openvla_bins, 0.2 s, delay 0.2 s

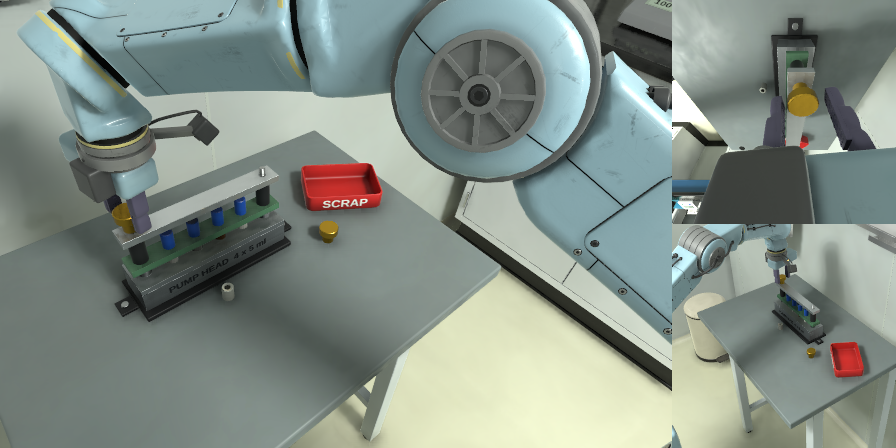R -220 -5 522, -9 72 69, -80 -46 38, 41. Camera 527, 8 -72 -69

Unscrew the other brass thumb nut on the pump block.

123 128 127 121 187 185 144
